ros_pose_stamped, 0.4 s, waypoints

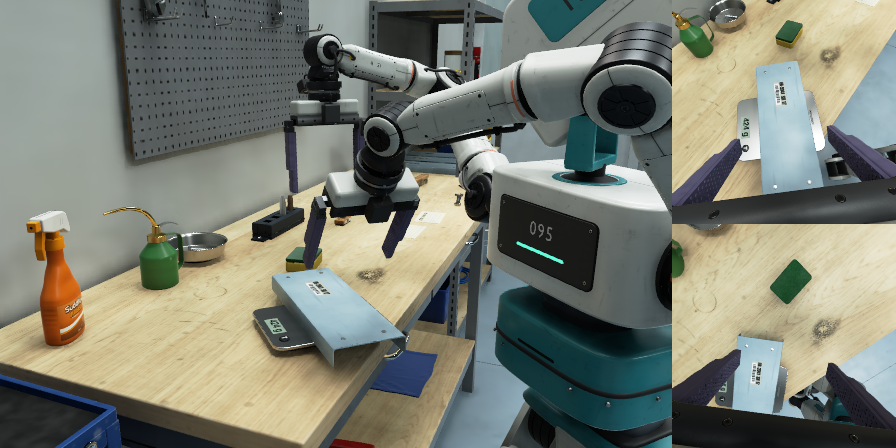R 305 -453 1123, 0 6 -100, -100 1 0, 128. L 369 -185 1064, 0 -55 -83, -100 1 0, 128. Camera 735 663 1372, -36 -89 -27, -93 37 0
right_pose: {position: {x: 0.3053, y: -0.4531, z: 1.1228}, orientation: {x: -0.704, y: 0.710, z: 0.022, w: 0.020}}
right_gripper: {position: 0.1280}
left_pose: {position: {x: 0.3693, y: -0.1855, z: 1.0644}, orientation: {x: 0.674, y: -0.680, z: 0.203, w: 0.204}}
left_gripper: {position: 0.1280}

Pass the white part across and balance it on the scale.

right_pose: {position: {x: 0.3056, y: -0.4534, z: 1.1226}, orientation: {x: -0.704, y: 0.710, z: 0.022, w: 0.020}}
left_pose: {position: {x: 0.3692, y: -0.1802, z: 1.0730}, orientation: {x: 0.674, y: -0.681, z: 0.201, w: 0.205}}
